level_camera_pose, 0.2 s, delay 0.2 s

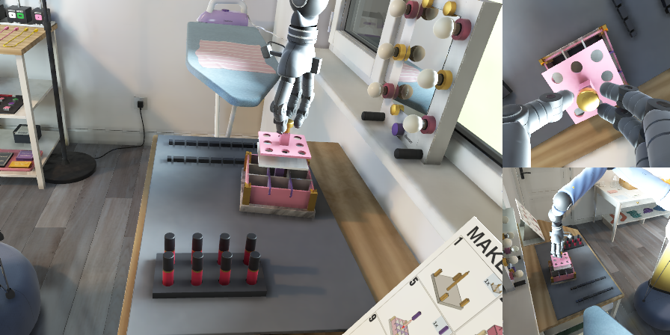R 122 364 864, -1 100 0, 51 0 86, 33, tips 0 -29 176, 15 27 178, -15 26 178. Base. Camera 1337, 5 50 87, 99 -11 0
R531591466499600500551500586033t500500500i500500500m500500500 B500500500

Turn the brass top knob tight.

R531591466500600500477500597033t500499500
